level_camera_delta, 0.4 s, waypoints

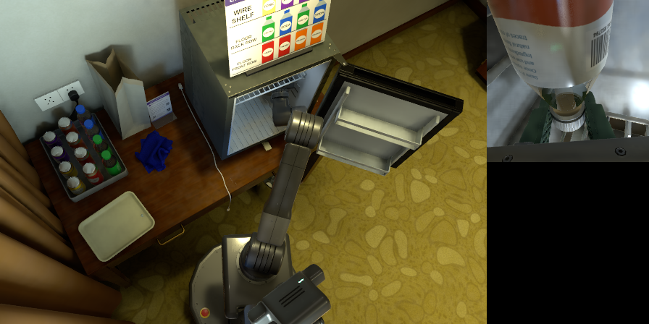R 245 1315 982, -12 -36 93, -99 0 -12, 32. Base. Camera 2343, 8 92 38, 100 -9 0

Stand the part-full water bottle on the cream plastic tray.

R550495371500500500494
